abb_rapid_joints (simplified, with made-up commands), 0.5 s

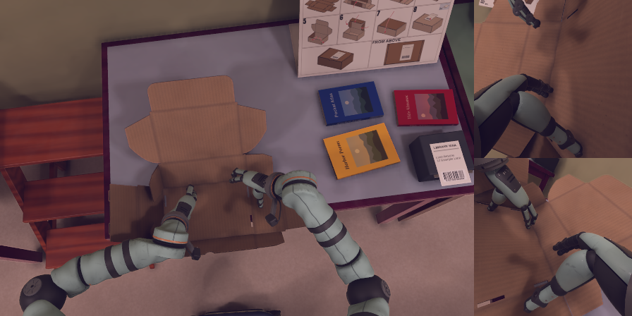R joints 46 28 -19 96 83 -91 26, 550 -80 61, -11 22 -97, 73 68 7, 81, tips 13 -10 103, 18 89 104, 4 89 105. L joints 61 42 -63 110 48 -93 73, 531 93 12, 18 27 -94, -88 47 -3, 81, tips 13 12 103, 18 -88 104, 3 -89 105. Torso joints 177. Base. Camera 310 -72 1084, 31 1 -95, -6 -100 -3
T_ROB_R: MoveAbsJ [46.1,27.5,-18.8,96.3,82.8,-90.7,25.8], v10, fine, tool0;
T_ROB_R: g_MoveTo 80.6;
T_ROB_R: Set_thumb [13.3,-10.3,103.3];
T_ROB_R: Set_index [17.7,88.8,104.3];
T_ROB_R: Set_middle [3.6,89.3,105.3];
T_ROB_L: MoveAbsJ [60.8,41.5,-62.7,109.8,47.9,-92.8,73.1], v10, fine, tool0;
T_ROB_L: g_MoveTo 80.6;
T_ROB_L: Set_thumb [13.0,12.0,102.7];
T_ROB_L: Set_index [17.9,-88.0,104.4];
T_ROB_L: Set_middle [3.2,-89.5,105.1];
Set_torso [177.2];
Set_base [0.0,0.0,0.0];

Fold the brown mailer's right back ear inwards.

T_ROB_R: MoveAbsJ [41.4,31.1,-10.9,93.8,92.9,-89.7,33.3], v100, fine, tool0;
T_ROB_R: Set_index [18.1,88.1,104.7];
T_ROB_R: Set_middle [4.1,89.4,105.4];
T_ROB_L: MoveAbsJ [60.2,41.2,-63.3,108.8,47.0,-91.9,73.1], v20, fine, tool0;
T_ROB_L: g_MoveTo 72.8;
T_ROB_L: Set_thumb [24.0,-2.9,106.7];
T_ROB_L: Set_index [19.8,-73.6,107.5];
T_ROB_L: Set_middle [3.3,-89.4,105.2];
Set_base [-0.1,-0.1,0.0];
